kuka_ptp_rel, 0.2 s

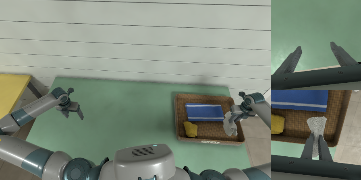R joints 72 75 -78 97 85 -85 21, 531 -550 197, -1 1 -100, 0 -100 -1, 14. L joints 98 82 -108 119 86 -80 37, 448 488 212, 0 0 -100, 0 -100 0, 92. Torso joints 812. Base. Camera -15 9 1228, 58 8 -81, 11 -99 -2

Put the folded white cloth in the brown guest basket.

R: PTP_REL {A1 -2.99, A2 -0.46, A3 -0.71, A4 -3.32, A5 -0.66, A6 3.82, A7 -2.67}
R: GRIP(7.4)
